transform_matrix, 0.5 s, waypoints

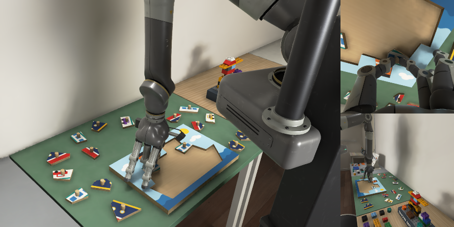R 354 226 46, 0 0 -100, -61 79 0, 7, tips 0 -17 176, 30 100 175, 0 14 178, -30 103 173. Base. Camera -436 630 782, 74 -43 -52, -45 -89 9
matrix: -0.794 -0.608 0.003 0.354 -0.608 0.794 0.003 0.226 -0.004 0.000 -1.000 0.046; gripper: 0.007; thumb: 0.000 -0.017 0.176; index: 0.030 0.100 0.175; middle: 0.000 0.014 0.178; ring: -0.030 0.103 0.173
base: 0.000 0.000 0.000

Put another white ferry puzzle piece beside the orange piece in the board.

matrix: -0.794 -0.608 0.004 0.354 -0.608 0.794 0.003 0.226 -0.005 0.000 -1.000 0.047; gripper: 0.012; thumb: 0.000 -0.020 0.176; index: 0.030 0.099 0.175; middle: 0.000 0.017 0.178; ring: -0.030 0.104 0.173
